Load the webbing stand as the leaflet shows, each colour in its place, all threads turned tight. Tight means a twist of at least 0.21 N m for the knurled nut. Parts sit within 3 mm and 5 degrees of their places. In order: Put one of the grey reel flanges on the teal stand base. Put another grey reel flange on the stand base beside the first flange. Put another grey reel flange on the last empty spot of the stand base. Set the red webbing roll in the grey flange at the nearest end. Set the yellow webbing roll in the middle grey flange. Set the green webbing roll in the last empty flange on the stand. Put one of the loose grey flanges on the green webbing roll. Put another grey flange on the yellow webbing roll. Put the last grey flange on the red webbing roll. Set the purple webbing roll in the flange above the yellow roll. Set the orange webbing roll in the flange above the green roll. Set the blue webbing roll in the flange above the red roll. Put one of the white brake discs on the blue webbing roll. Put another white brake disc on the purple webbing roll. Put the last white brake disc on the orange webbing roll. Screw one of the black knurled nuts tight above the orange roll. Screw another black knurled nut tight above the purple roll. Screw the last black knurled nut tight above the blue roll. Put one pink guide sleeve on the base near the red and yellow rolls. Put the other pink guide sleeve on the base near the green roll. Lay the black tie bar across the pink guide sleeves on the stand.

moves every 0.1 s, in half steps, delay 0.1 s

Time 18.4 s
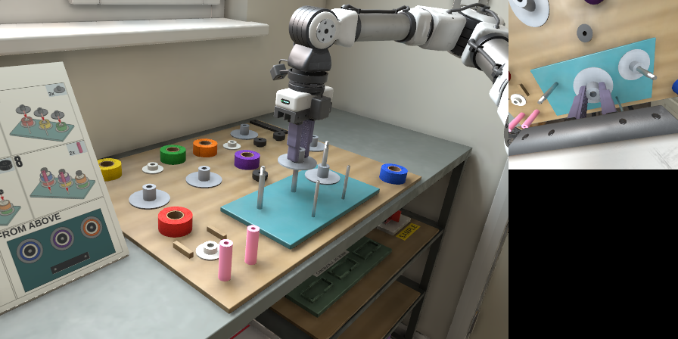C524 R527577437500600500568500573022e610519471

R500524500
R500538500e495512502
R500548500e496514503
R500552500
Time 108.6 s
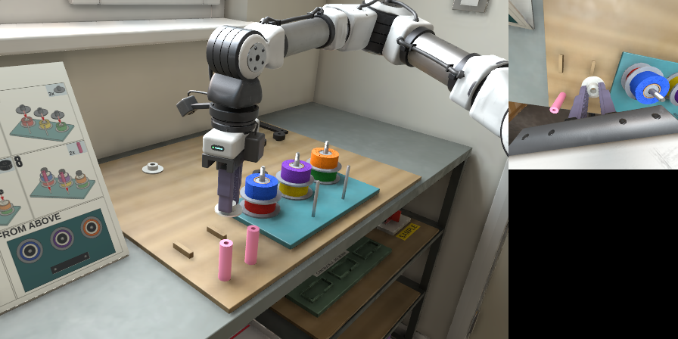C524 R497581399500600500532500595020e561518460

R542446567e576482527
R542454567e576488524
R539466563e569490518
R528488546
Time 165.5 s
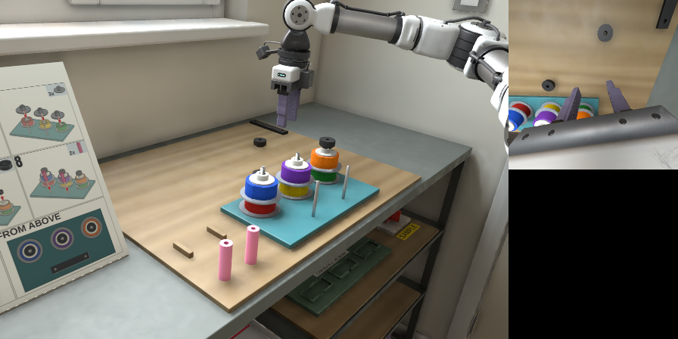C524 R524576485500600500537500593048e613527472

R453546568502394501500e441530505
R458550564502400501500e444530502
R470546545502426501500
R483538525502458501500
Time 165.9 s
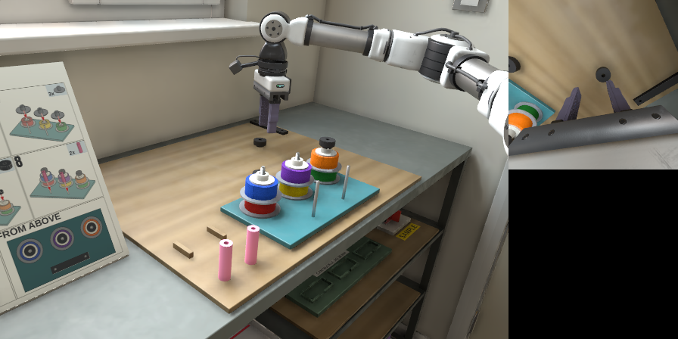C524 R514586500500600499460501592048e600533473

R492522511502482501500
R498510504502494501500
hold
R500500500
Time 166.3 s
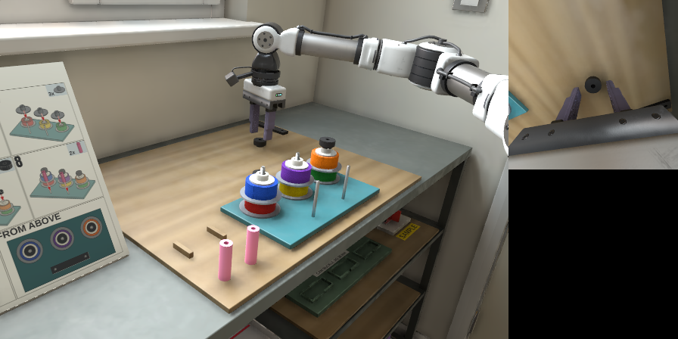C524 R512591503500600500443500582048e597537473

hold
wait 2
R500506500
R500512500
R500522500
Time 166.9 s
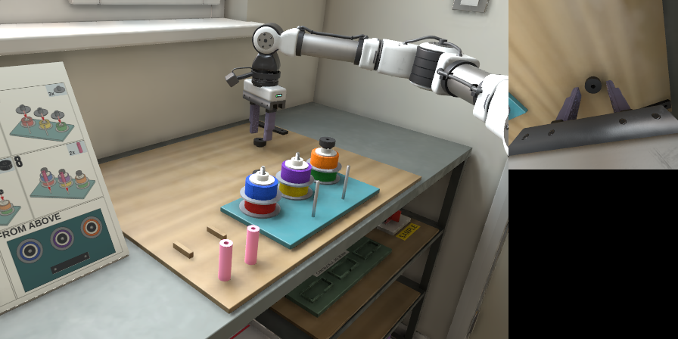C524 R512592503500600500443500582048e597537473

R500526500500502500473
R500518500
R500508500
R500504500
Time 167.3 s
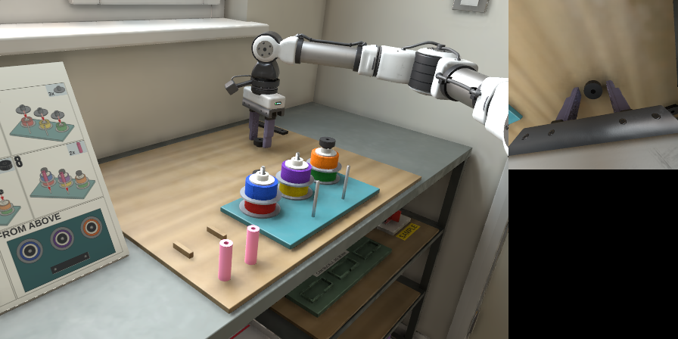C524 R512596503500600500443500582048e597539473

hold
hold
hold
hold
R503486486500484500500
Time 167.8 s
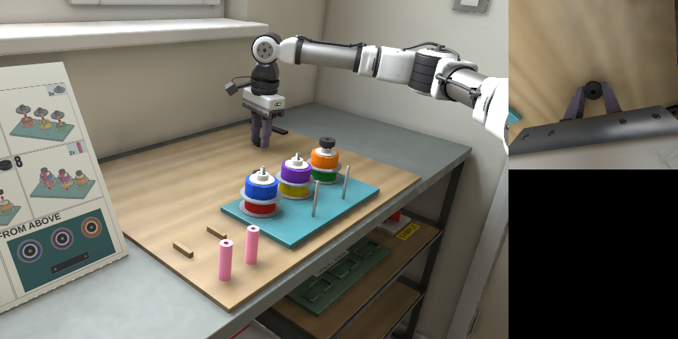C524 R512597503500600500443500582031e597540473

R507470470500462500500e518480500
R514458444500432500500e524474501
R519456422500408500500e531476501
R520456414500396500500e534482500
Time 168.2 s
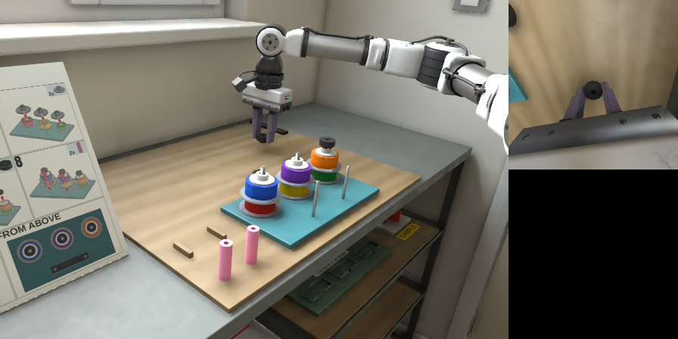C524 R514590494500600501417499555031e601536474

R521456412498392499500e528482499
R522458410498392499500e526484498
R521460409498392499500e517486498
R520462411498392499500e510490498
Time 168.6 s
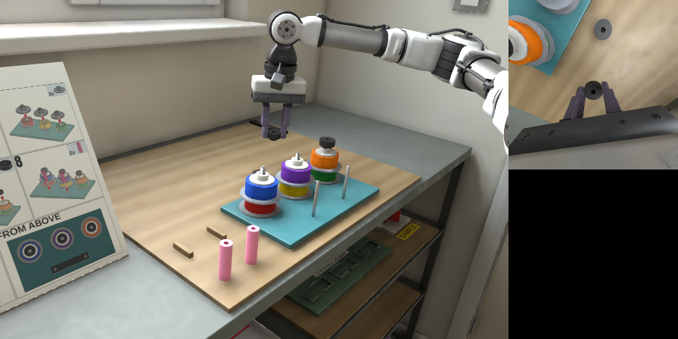C524 R519581475500600500402500478031e608532473

R520464411500392500500e507496499
R521466409500392500500e503494499
R521466409498392499500e499478497
R521472412499394497500e497468496
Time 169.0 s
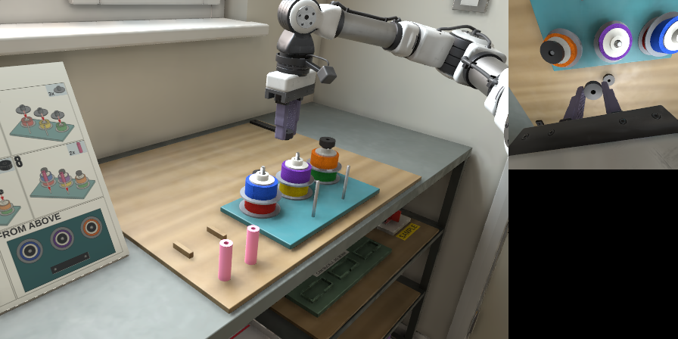C524 R523573455499600501450500413031e610530473

R520480415500398500500e490482497
R514494435498422499500e490502502
R510510460498450499500e492516503
R503512481498476499500e496512503
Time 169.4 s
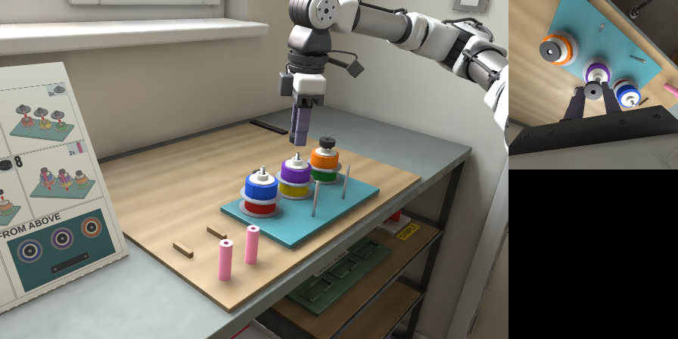C524 R527570439500600501514501401031e609527473

R501506494500492500500
hold
hold
hold
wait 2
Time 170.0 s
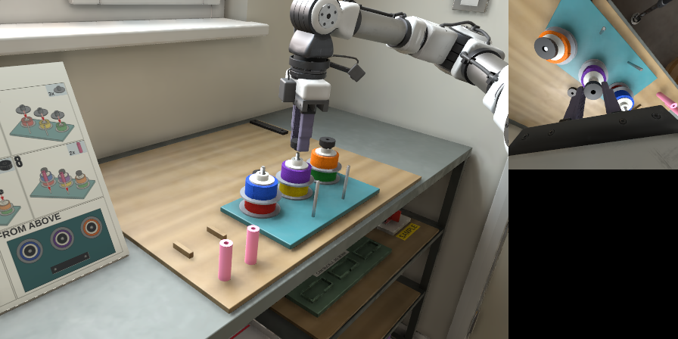C524 R527571437500600501521500402031e608528473

R498504499
R498508499500502500500
R500512500
R502512501
R500512500
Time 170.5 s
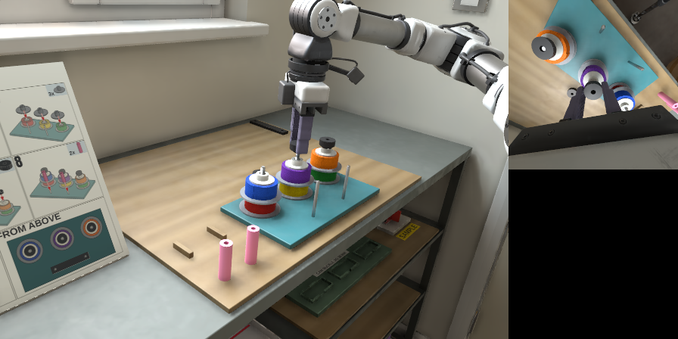C524 R527573437500600501520500402031e608529473

R500512500
R500508500
hold
hold
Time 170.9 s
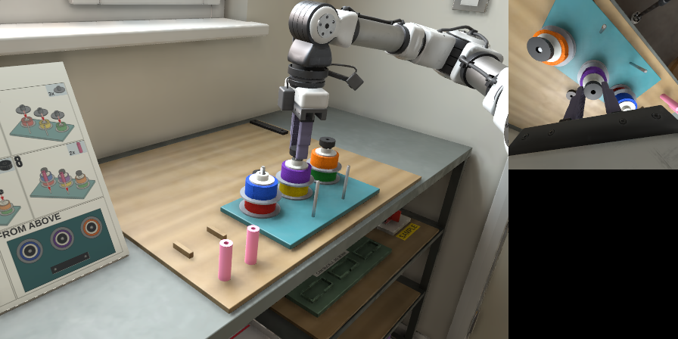C524 R527575437500600500520500402031e608531473

R500502500500544500500e507486499
R500502500499590502500
R500502500500606500500e506476497
R500502500500606500500
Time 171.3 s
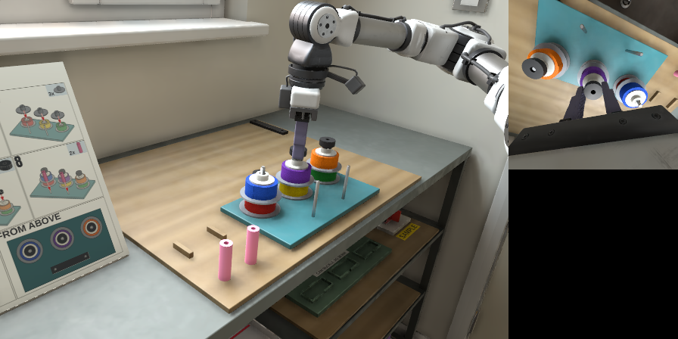C524 R527575437500600500477500403031e609528473

R500502500500606500500e505474496
R500502500500608500500e505468494
R500502500500608500500
R500502500500606500500e504468493
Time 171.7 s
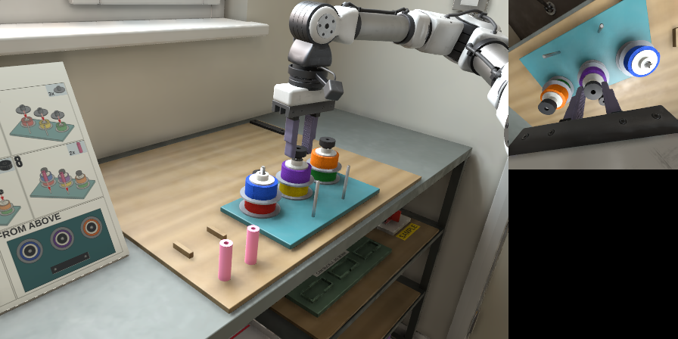C524 R527575437500600500414500449031e610522472

R500502500500606500500
R500502500500608500500e505464491
R500502500500608500500
R500502500500606500500e504464488
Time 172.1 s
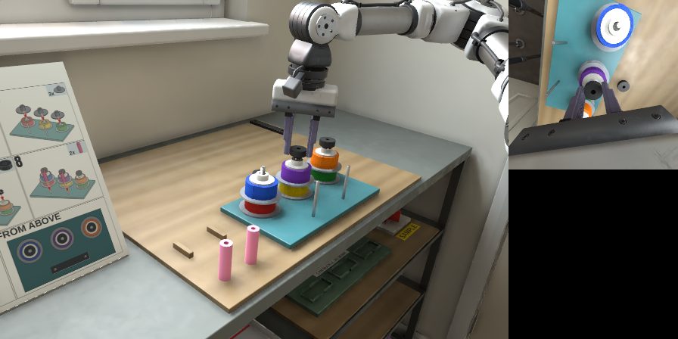C524 R527575437500600500404500527031e611515470

R500502500500606500500e503484495
R500502500500608500500e500500500
R500502500500608500500
R500502500500606500500e501508503
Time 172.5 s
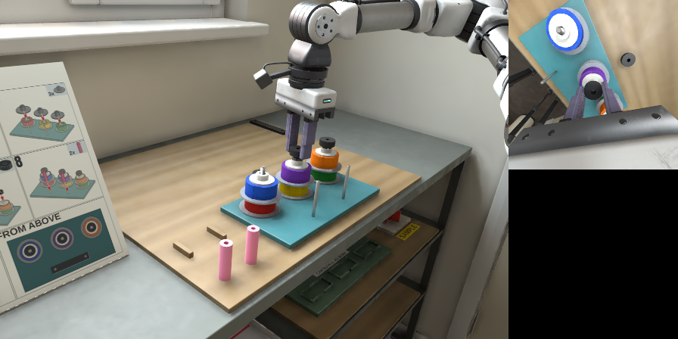C524 R527575437500600500453500588031e611511469

R500502500500606500500
R500502500500608500500e502502501
R500502500500608500500e499504502
R500502500500606500500
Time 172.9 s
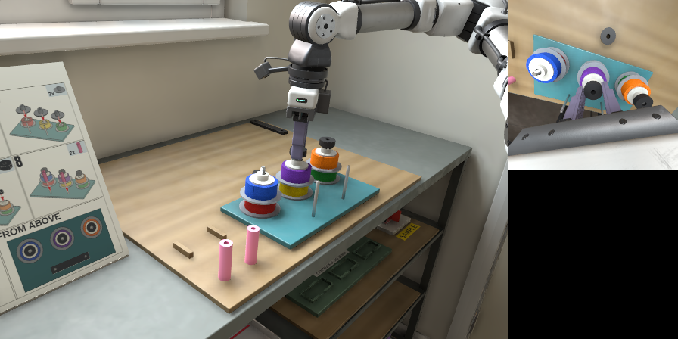C524 R527575437500600500532500595031e611511469

R500502500500606500500e500502500
R500502500500608500500
R500502500500608500500e501496498
R500502500500606500500e498510504
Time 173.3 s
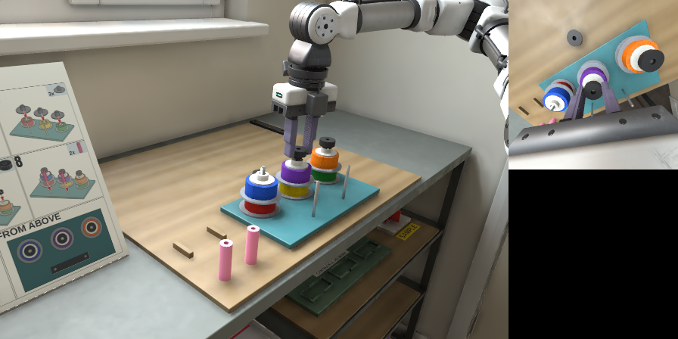C524 R527575437500600500590500543031e611510468

R500502500500606500500
R500502500500608500500e499506502
R500502500500608500500e499506502
R500502500500600500510
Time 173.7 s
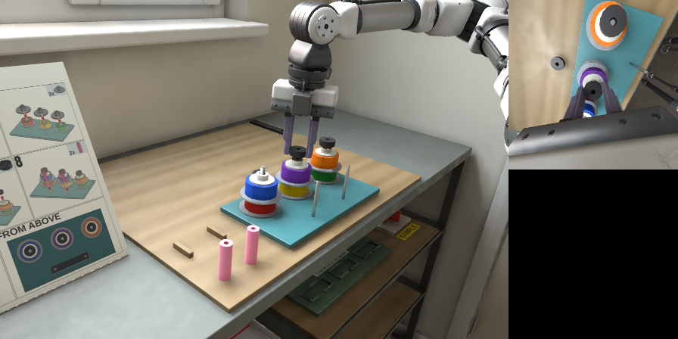C524 R527575437500600500593500464031e611511469

R500502500500570500506
hold
R500502500500468500500
R500502500500418500500e498526508
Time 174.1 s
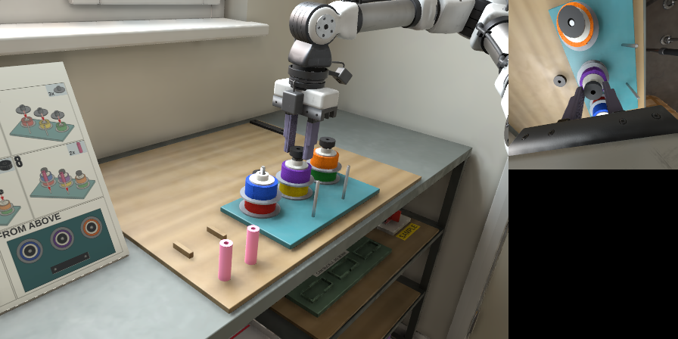C524 R527575437500600500574500432040e611509468

R500500500500396500500
R499498502500392500500
R499500502500392500500e495532509
R500500500500392500500
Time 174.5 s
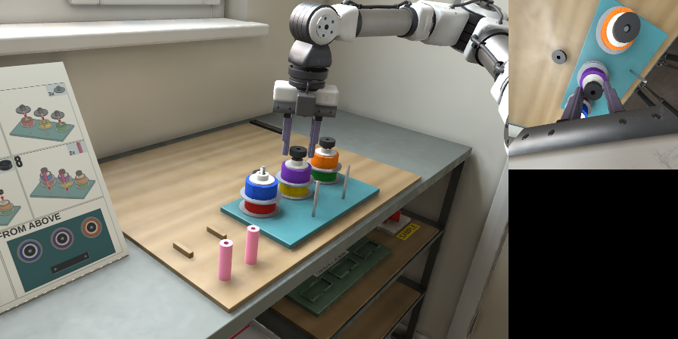C524 R527575438500600500600500503037e611516470

R499500497500392500500
R498500499500392500500e496528507
R500500500500392500500
R500500500500392500500
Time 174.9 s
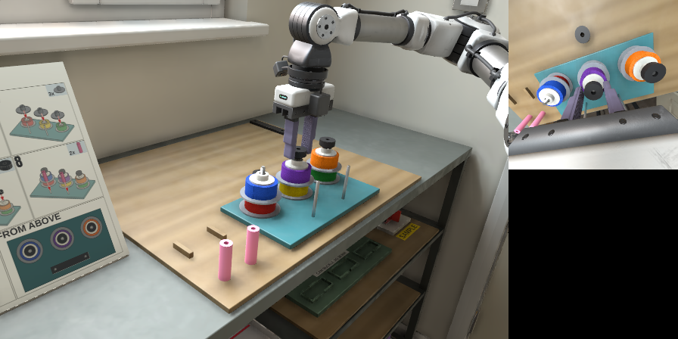C524 R527575437500600500567501575037e610523472

R500500500502392501500e494526503
R500500500502392501500
R500500500501392498500e495522504
R500502500501392498500
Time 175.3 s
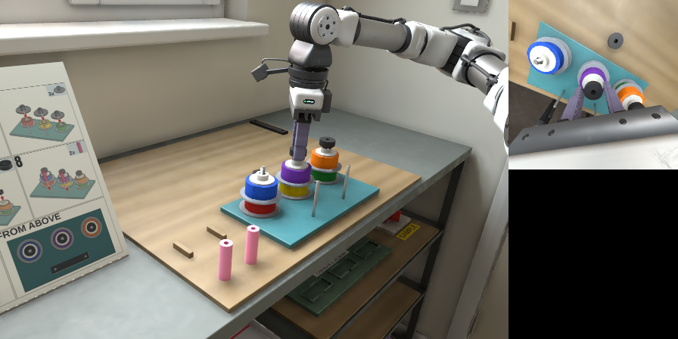C524 R527575437499600500491500600037e609529473

R500500500500392500500e498498499
R500500500500392500500e505482498
R500500500500394500500
R500500500500394500500e495518502
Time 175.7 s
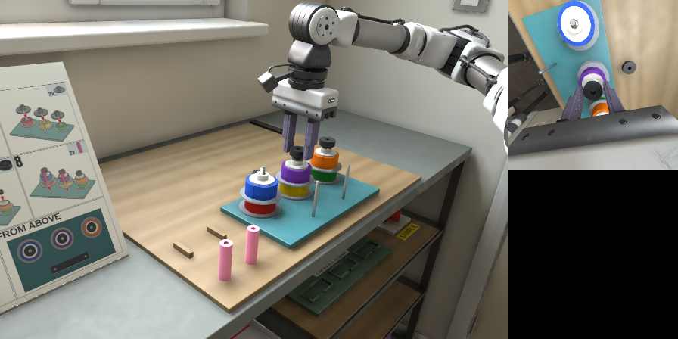C524 R527575437500600500421500562037e608530473

R500500500500392500500e498496499
R501500498500392500500e505480498
R500500500500392500500
R499500502500392500500e495518502
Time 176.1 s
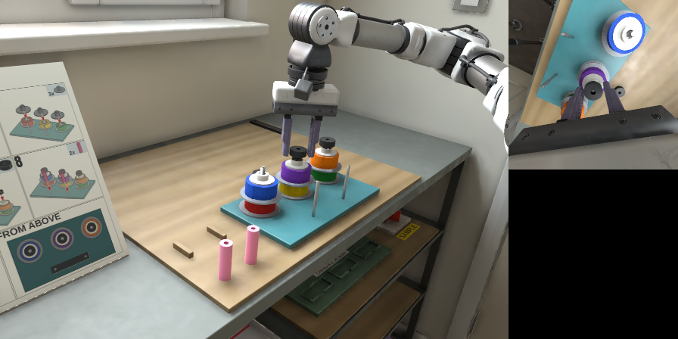C524 R527575437500600500401500486037e608530473

R500500500500392500500e498498499
R501500498500392500500e505482498
R500500500500392500500
R499500502500392500500e499514502
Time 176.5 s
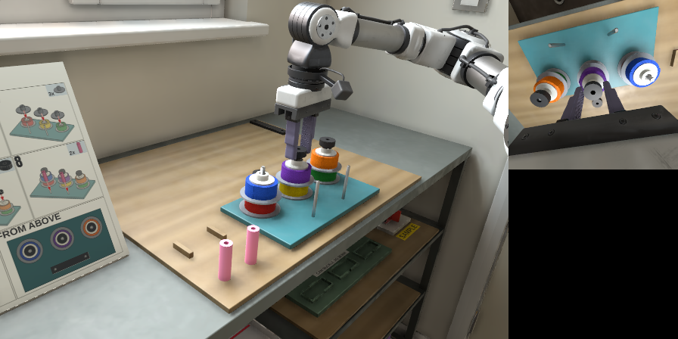C524 R527575437500600500443500418037e608530473

R500500500500392500500
R501500498500398500486e496524503
R500500500500430500500
R499500502500466500500
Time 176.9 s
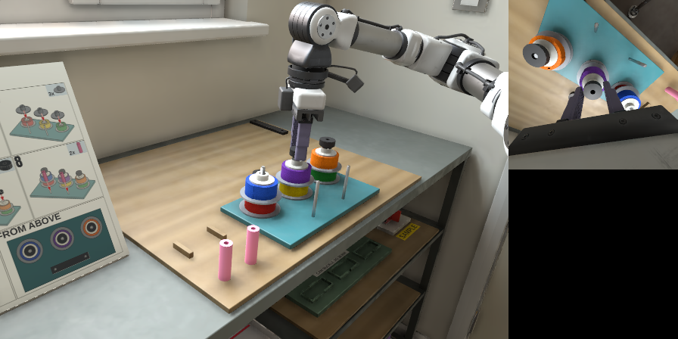C524 R527575437500600500516500401036e607535473

R500500500500486500500
hold
hold
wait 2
R500500500500546500500e503488499
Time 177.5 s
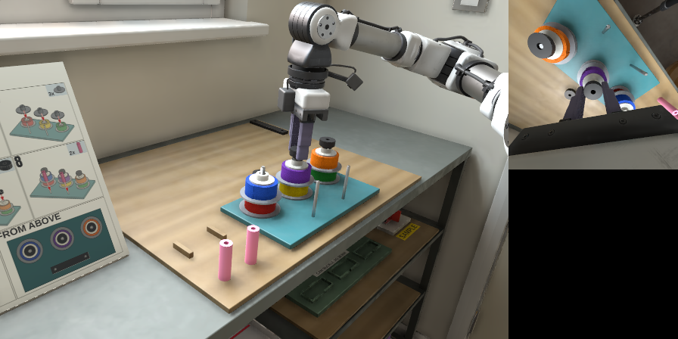C524 R527575437500600500525500403031e607536474

R500500500500592500500
R500500500500608500500e510472498
R500500500500608500500
R500500500500608500500
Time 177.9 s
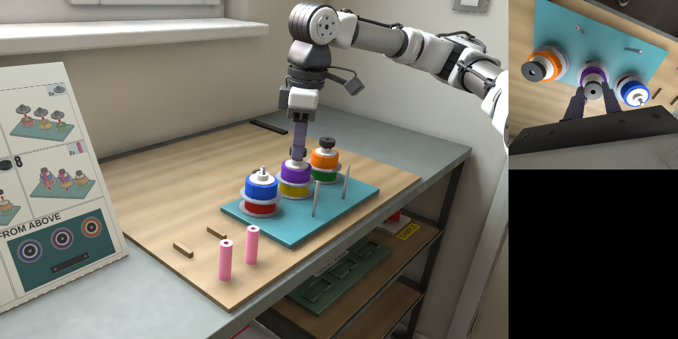C524 R527575437500600500482500402031e608532473

R500500500500606500500e508472497
R500500500500608500500
R500500500500608500500
R500500500500608500500e503474495
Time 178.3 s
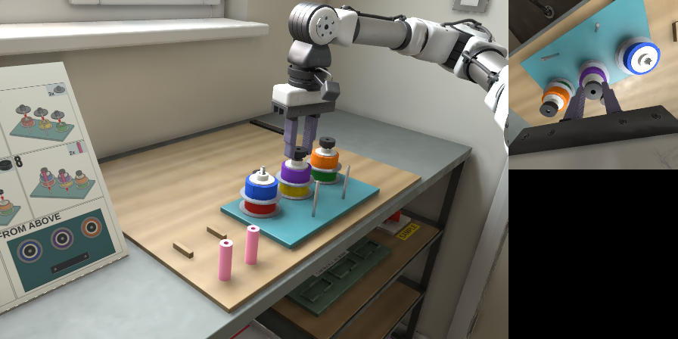C524 R527575437500600500411500455031e609527473

R500500500500608500500e505468494
R500500500500608500500e504468493
R500500500500608500500
R500502500500608500500e505466491
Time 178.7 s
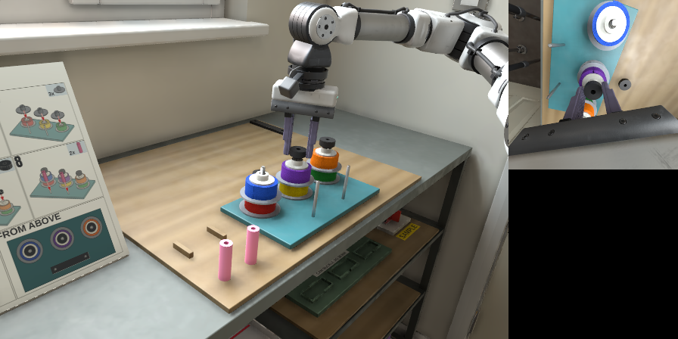C524 R527576437500600500406500534031e610520471

R500502500500608500500
R500500500500608500500e501466489
R500500500500608500500
R500500500500608500500e499492497
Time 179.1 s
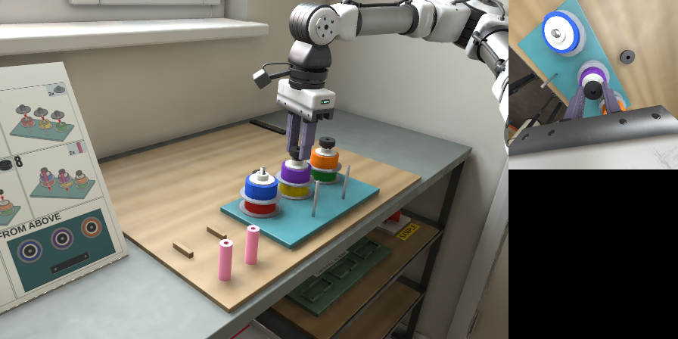C524 R527576437500600500460500592031e611513469

R500500500500608500500
R500502500500608500500e497492496
R500502500500608500500e499506502
R500502500500608500500
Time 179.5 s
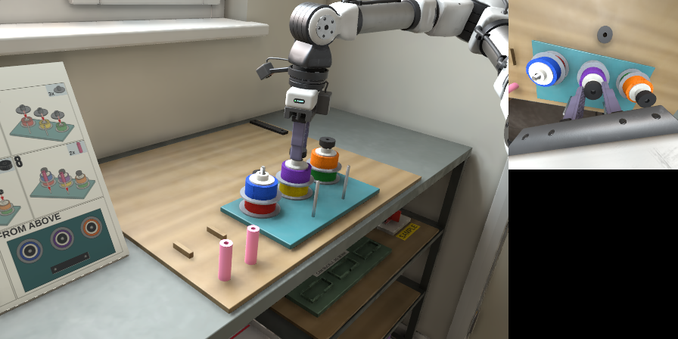C524 R527576437500600500539500592031e611511469

R500502500500608500500e498498499
R500502500500608500500e499506502
R500502500500608500500
R500502500500608500500e499506502
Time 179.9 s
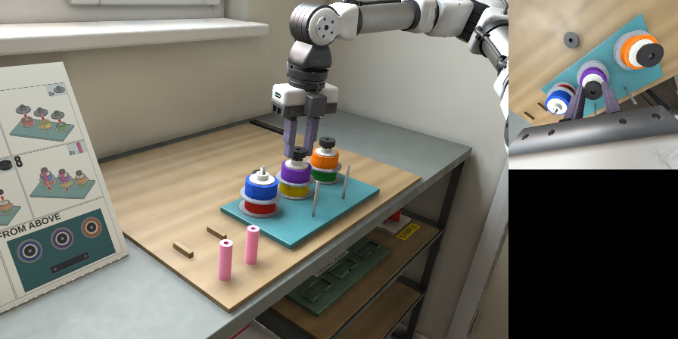C524 R527576437500600500594500534031e611511469

R500502500500608500500
R500502500500608500500
R500502500500602500510
R500500500500570500506
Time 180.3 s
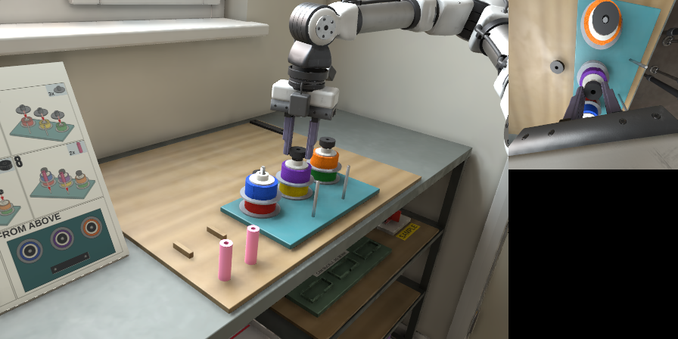C524 R527576437500600500594500465031e611509468

hold
R500500500500468500500e501506503
R500500500500418500500
R500500500500396500500e498536512
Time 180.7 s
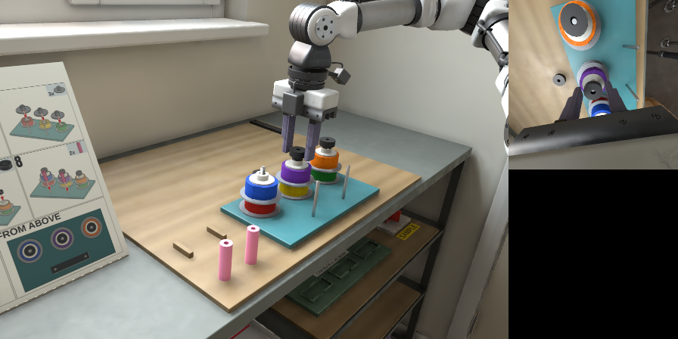C524 R527576437500600500578500438041e611508468

R499500502500392500500
R500500500500392500500e497534510
R500500500500392500500
R500500500500392500500e495534509
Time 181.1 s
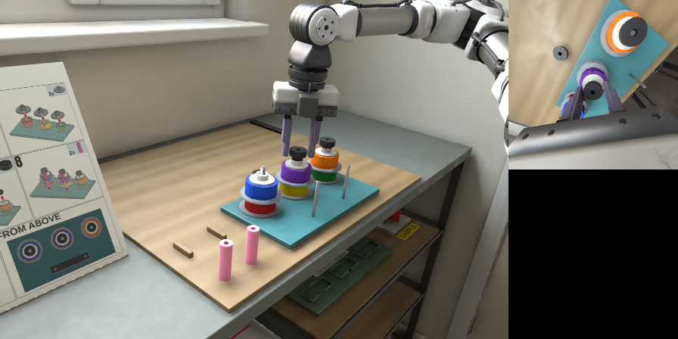C524 R527576437500600500599500513037e611516470

R500500500500392500500
R500500500500392500500e493528505
R498502499500392500500
R500500500500392500500e495526504
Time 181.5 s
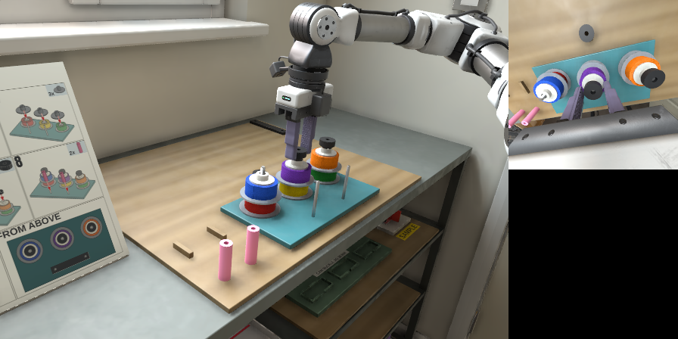C524 R527576437500600500558500581037e610523472

R500500500500392500500
R500500500502392501500e492524503
R500500500502392501500
R500500500500392500500e496522503
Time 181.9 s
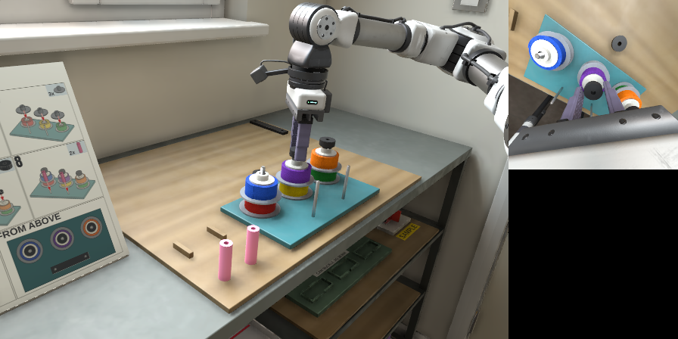C524 R527576437499600500481500598037e609529473

R500500500501394498500
R500500500501394498500e500488500
R500500500500392500500e505480498
R500500500500392500500
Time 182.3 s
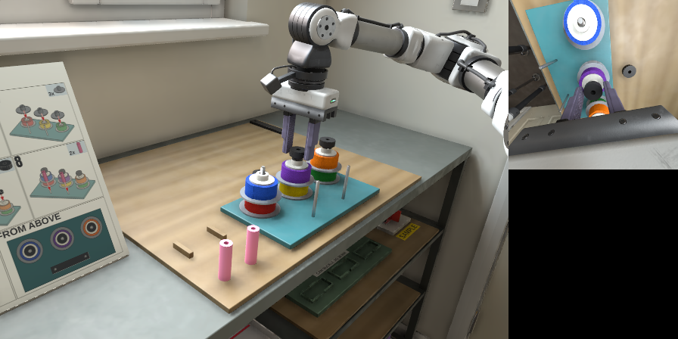C524 R527576437500600500416500554037e608531473

R500502500500392500500e495520502
R500500500500392500500e503490499
R501500498500392500500e507482499
R500500500500392500500
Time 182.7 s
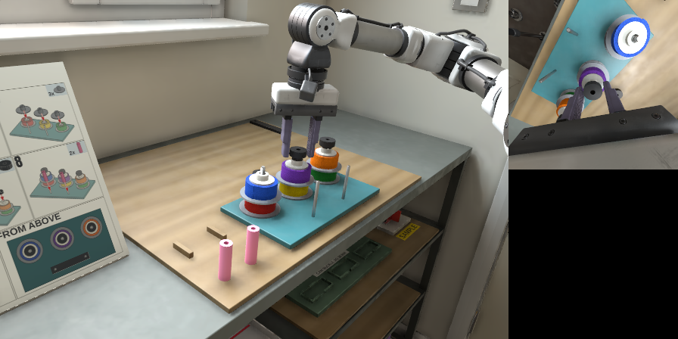C524 R527576437500600500403500475037e608531473

R499500502500392500500e495520502
R500500500500392500500e503490499
R501500498500392500500e507482499
R500500500500392500500
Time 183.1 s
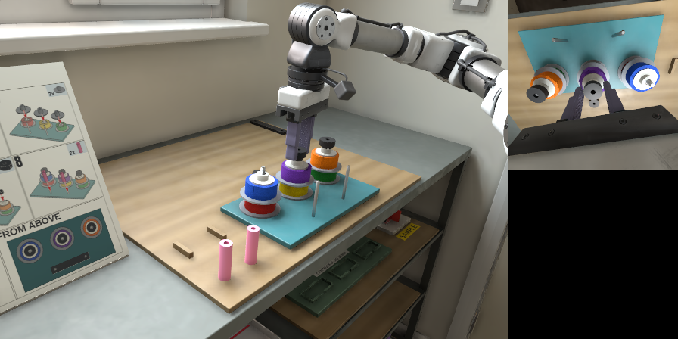C524 R527576437500600500452500412037e608531473

R499500502500398500485e495522502
R500500500500430500500
R500500500500466500500
R500500500500488500500
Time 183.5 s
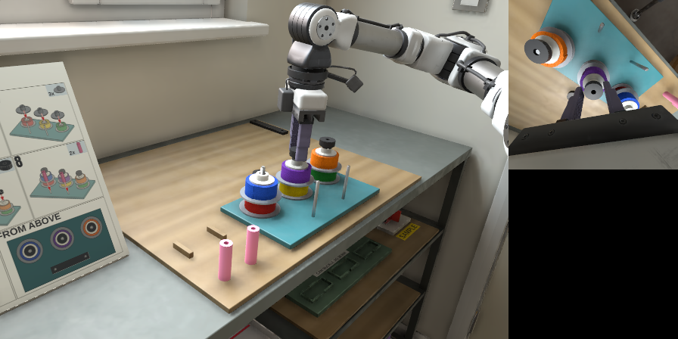C524 R527576437500600500520500402037e608534473

R500500500500496500500
hold
hold
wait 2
R500500500500546500500e507482499
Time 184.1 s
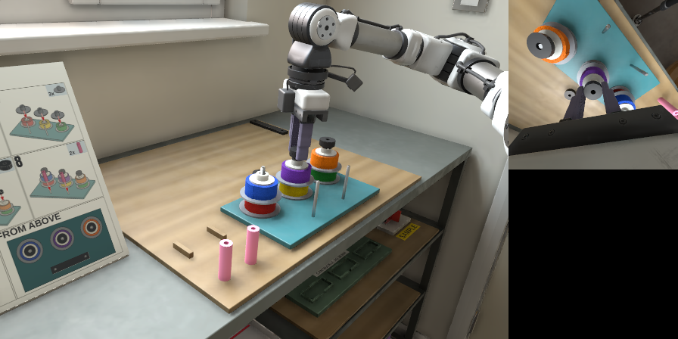C524 R527576437500600500525500403030e607534473

R500500500500592500500
R500500500500606500500
R500500500500606500500e504476497
R500500500500608500500
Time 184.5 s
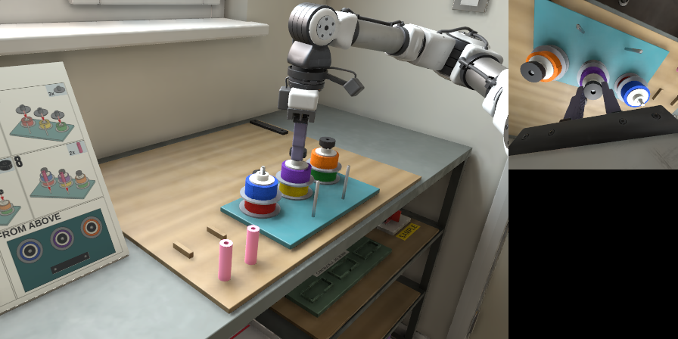C524 R527576437500600500472500404030e608531473

R500500500500608500500e505472496
R500500500500608500500
R500500500500608500500e505468494
R500500500500608500500
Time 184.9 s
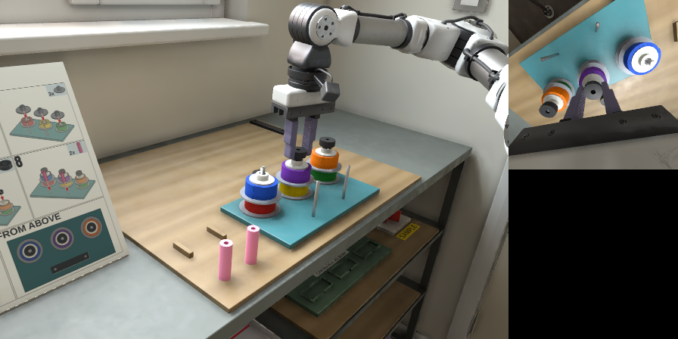C524 R527576437500600500411500454030e609525472

R500500500500608500500e505468494
R500500500500608500500
R500500500500608500500e505466491
R500500500500608500500
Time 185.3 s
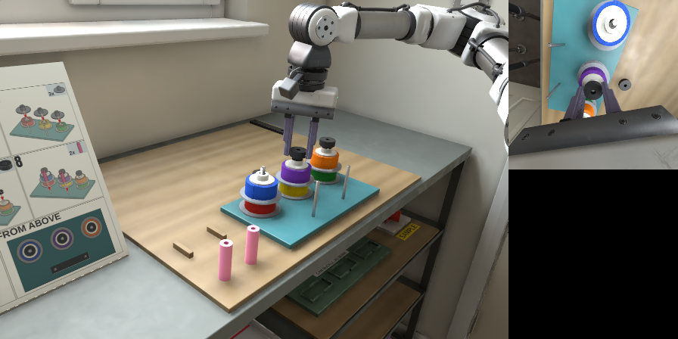C524 R527576437500600500406500533030e611518471

R500500500500608500500e502462488
R500500500500608500500
R500500500500608500500e500500500
R500500500500608500500
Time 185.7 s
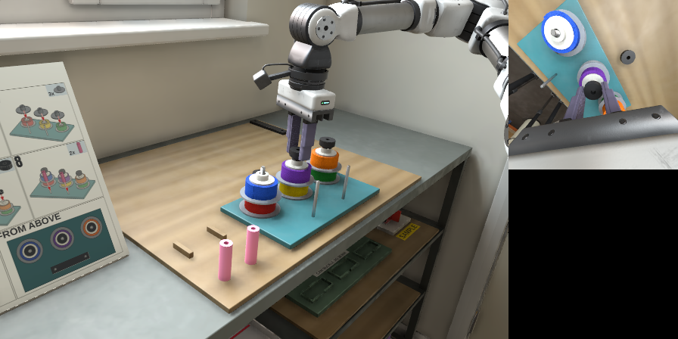C524 R527576437500600500460500592030e611510469

R500500500500608500500e498500499
R500500500500608500500e498500499
R500500500500608500500e498498499
R500500500500608500500e499504502
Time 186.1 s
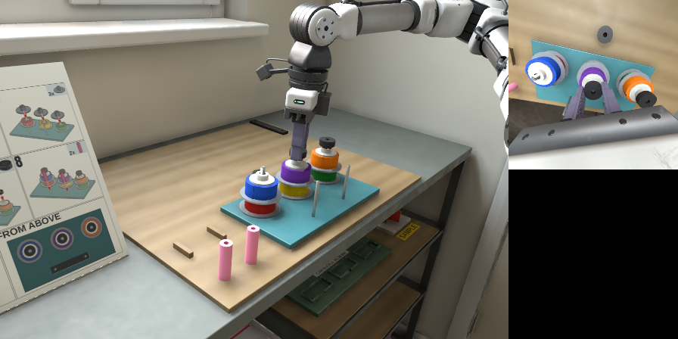C524 R527576437500600500539500592030e611511469

R500500500500608500500
R500500500500608500500e497504501
R500500500500608500500e499506502
R500500500500608500500
